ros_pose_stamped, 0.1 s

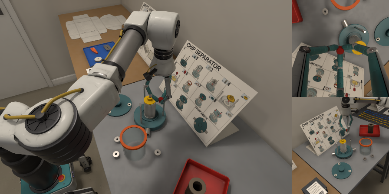R 666 -245 197, 1 0 -100, 4 100 0, 12, tips 0 -13 198, 10 6 199, -12 6 199. Base. Camera 421 -658 705, 28 64 -72, 91 -41 -1
pose: {position: {x: 0.6655, y: -0.2454, z: 0.1967}, orientation: {x: 0.019, y: 1.000, z: -0.002, w: 0.003}}
gripper: {position: 0.0125}
thumb: {thumb_x: 0.0000, thumb_y: -0.0128, thumb_z: 0.1979}
index: {index_x: 0.0097, index_y: 0.0059, index_z: 0.1987}
middle: {middle_x: -0.0122, middle_y: 0.0064, middle_z: 0.1985}
base: {forward: 0.0000, left: 0.0000, turn_left: 0.000}

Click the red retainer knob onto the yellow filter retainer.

pose: {position: {x: 0.6547, y: -0.1858, z: 0.1934}, orientation: {x: 0.019, y: 1.000, z: 0.000, w: 0.001}}
gripper: {position: 0.0000}
thumb: {thumb_x: 0.0000, thumb_y: -0.0007, thumb_z: 0.1939}
index: {index_x: -0.0083, index_y: -0.0041, index_z: 0.1907}
middle: {middle_x: 0.0068, middle_y: -0.0027, middle_z: 0.1905}
base: {forward: -0.0001, left: 0.0001, turn_left: 0.000}
